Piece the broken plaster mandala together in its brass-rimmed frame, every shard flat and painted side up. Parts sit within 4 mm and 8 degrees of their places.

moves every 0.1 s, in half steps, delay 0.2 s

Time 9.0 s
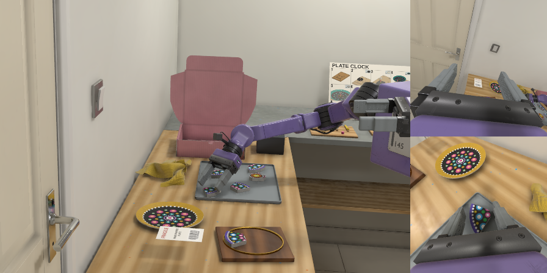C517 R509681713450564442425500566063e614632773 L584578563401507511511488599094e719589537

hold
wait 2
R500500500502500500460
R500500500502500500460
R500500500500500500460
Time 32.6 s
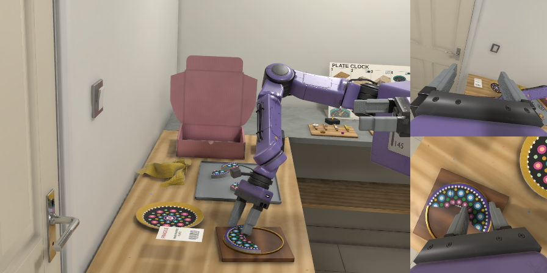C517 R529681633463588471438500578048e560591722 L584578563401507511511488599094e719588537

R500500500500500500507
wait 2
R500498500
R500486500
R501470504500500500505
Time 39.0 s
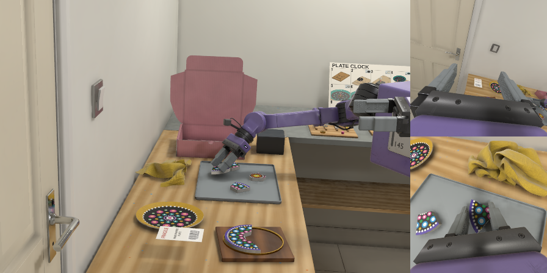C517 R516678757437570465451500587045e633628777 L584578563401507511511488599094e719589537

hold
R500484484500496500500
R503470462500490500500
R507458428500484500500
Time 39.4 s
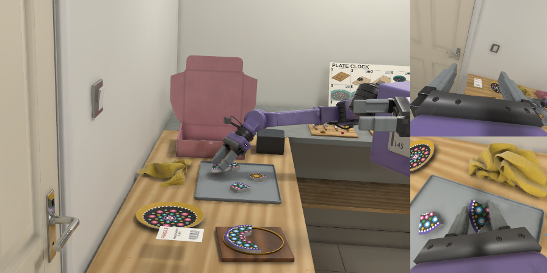C517 R516677757437570465451500587045e634628777 L584578563401507511511488599094e719589537

R511458403500478500500
R514458379500474500500
R517462366500472500500
R521466357500470500500
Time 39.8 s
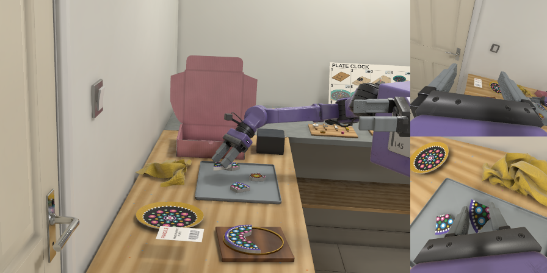C517 R517671745441570459443500582045e633626778 L584578563401507511511489599094e719589537

R524470354498470500500
R528472353498470500500
R531474355498470500500
R534478354500470500500
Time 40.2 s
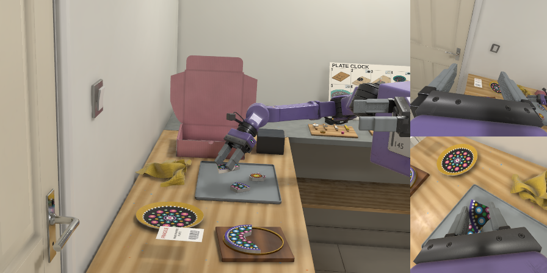C517 R520665722448570450431500572045e628624778 L584578563401507511511488599094e719589537

R535480356500470500500
R539484355500470500500
R539484357500470500500
R543488356498470500500
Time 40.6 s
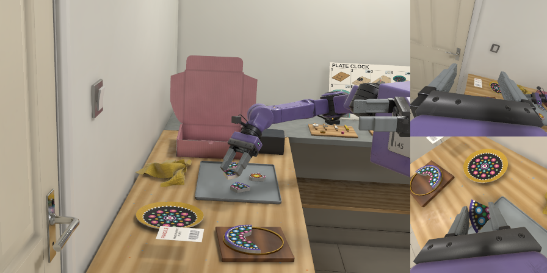C517 R526662698457570442419500559045e619622778 L584578563401507511510488599094e719589537

R544490358498470499500
R547494357498470500500
R548498359500470500500
R550504360500472500500
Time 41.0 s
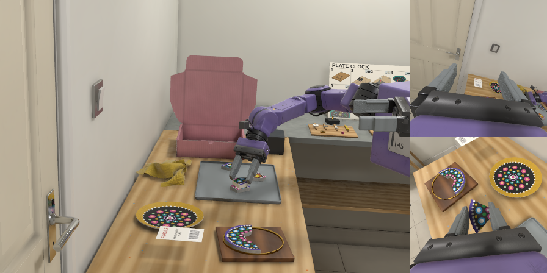C517 R532660674468569436410500545045e605616775 L584578563401507511510489599094e719589537

R553506362500472500500
R553514364500472500500
R554520365500470500500e395426383
R553530372498470499500
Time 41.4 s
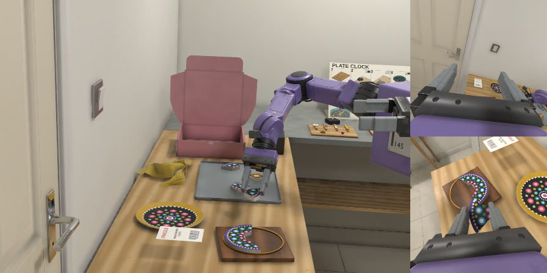C517 R541660651479570432404500529045e585604766 L584578563401507511510489599094e719589537

R552538382498472499500
R544548403498476499500
R535552424498480500500
R523552449498484500500
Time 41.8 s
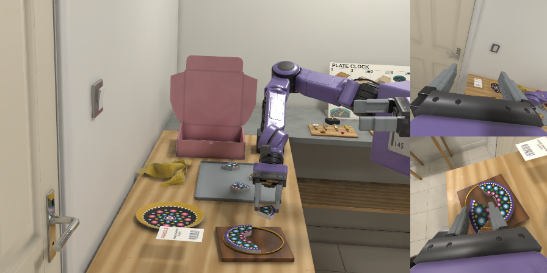C517 R549666630491570429401500513045e569593747 L584578563401507511510488599094e719588537

R512548472498488500500
R503534489
hold
hold
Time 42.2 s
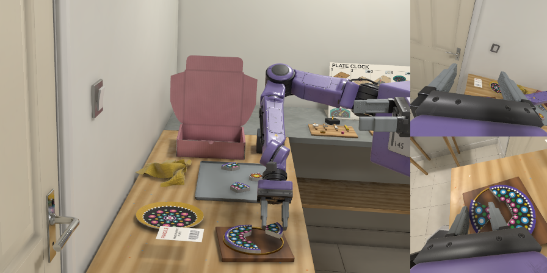C517 R553674622497569428400500504045e563593734 L584578562401507511510488599094e719588537

hold
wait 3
R500506500
R502512500
R502518500
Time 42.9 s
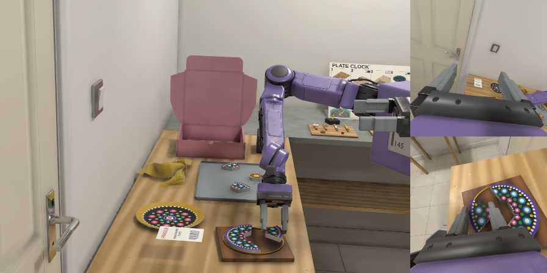C517 R553676621498569428400500503045e562594733 L584578563401507511511488599094e719588537

R502518500
R500518500
R500516500
R500510500
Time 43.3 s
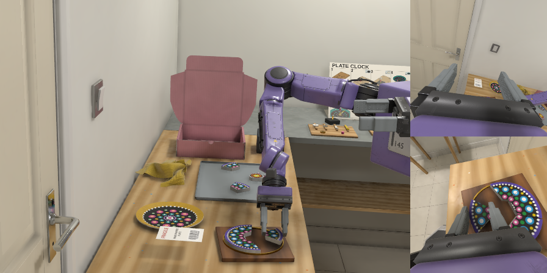C517 R553678621498569428400500503045e562596732 L584578563401507511511488599094e719588537

hold
hold
hold
R500500500500498500510
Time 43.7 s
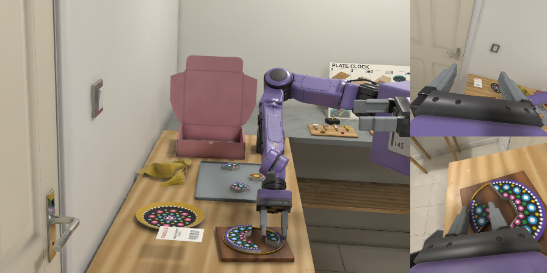C517 R553680621498569428400500503045e562597731 L584578563401507511511488599094e719588537

R500500500500498500507
R500500500
hold
R500492500
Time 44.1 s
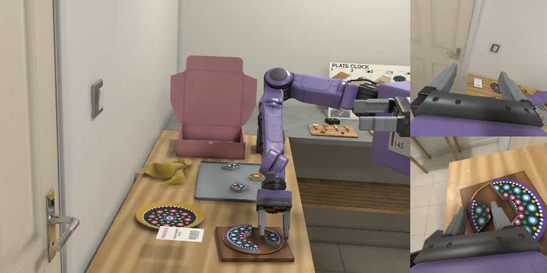C517 R553680621498569428400500503052e562596731 L584578563401507511511488599094e719588537

R500478500
R498464509502498500516
R498454525502496500500
R496452550504490501500
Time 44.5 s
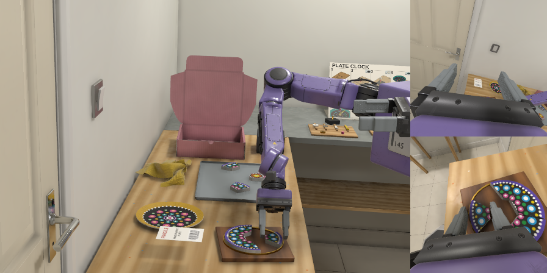C517 R553679621498569428400500503052e562596731 L584578563401507511511488599094e719588537

R493454580504484501500
R491460607506480501500
R490464626506476499500
R490470636506476501500
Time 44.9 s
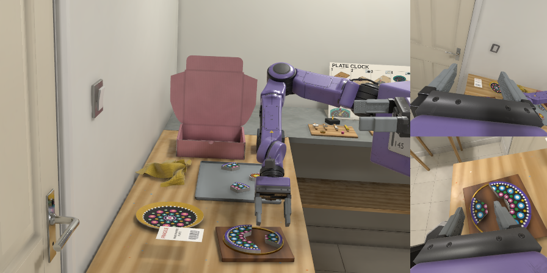C517 R552672628501571429400500498068e566593740 L584578562401507511511488599094e719588537

R491474640506474501500
R489480643508474500500
R488484645508474500500
R484488646508474500500
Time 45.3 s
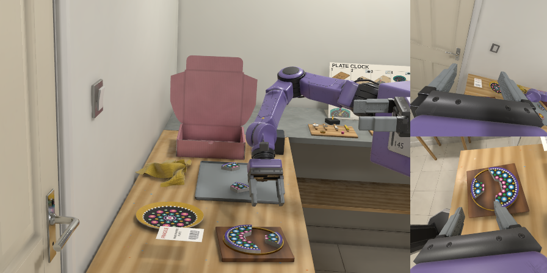C517 R551666649509573432401499485068e578600759 L584578563401507512511488599094e719588537

R482490646508476500500
R480492647509476502500
R480494647509476502500
R473504644509474502500
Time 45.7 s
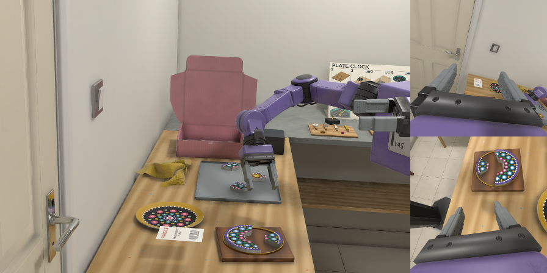C517 R548663673518576437404500471068e592608770 L584578563401507512511488599094e719589537

R467518642509474502500
R460532633509476502500
R460546625509478502500
R467552609509478502500
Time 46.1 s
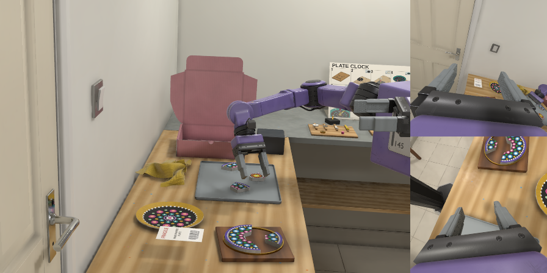C517 R545663696526578443409499458068e600612774 L584578563401507511511488599094e719588537

R474552597509480502500
R482548577507484502500
R489544556507488502500
R494534536
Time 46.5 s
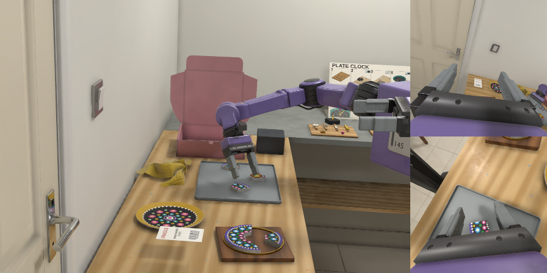C517 R539671715531580449415500447068e598610773 L584578563401507511511488599094e719588537

R496520519502496501500
hold
hold
hold
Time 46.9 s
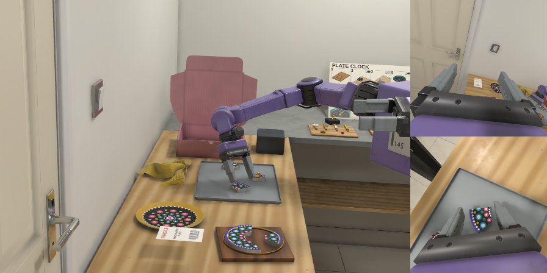C517 R537677722533582453418500442068e596609773 L584578563401507511511488599094e719588537

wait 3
R500514500
R500528500
R500536500502498501500
R500532500
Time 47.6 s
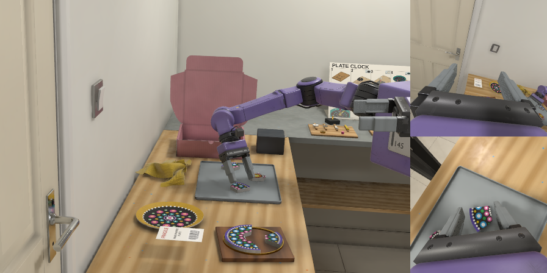C517 R537677723533582453418500442068e596609772 L584578563401507511511488599094e719588537

R500520500
R502510500500500500500
hold
R500500500
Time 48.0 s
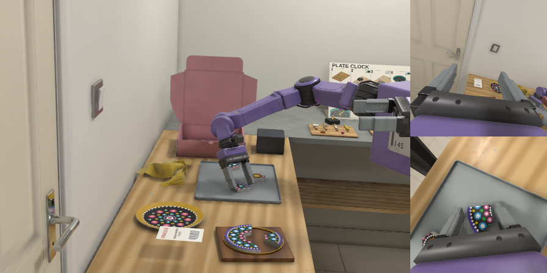C517 R537683723533582454419500441068e594609772 L584578563401507511511488599094e719588537

hold
R500500500500500500460
R500500500500500500460
R500500500500500500460
